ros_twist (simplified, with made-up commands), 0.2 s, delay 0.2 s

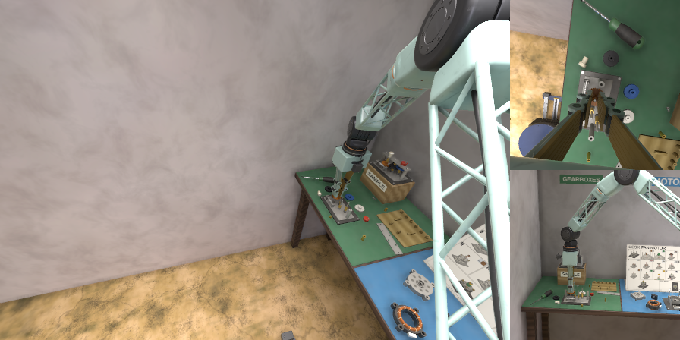R 842 272 906, -1 0 -100, 72 -69 -1, 12. Camera 53 255 1598, 66 41 -63, 53 -85 0

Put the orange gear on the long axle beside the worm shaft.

twist: {linear: {x: 0.001, y: 0.001, z: -0.044}, angular: {x: 0.00, y: 0.00, z: 0.00}}
gripper: {position: 0.007}
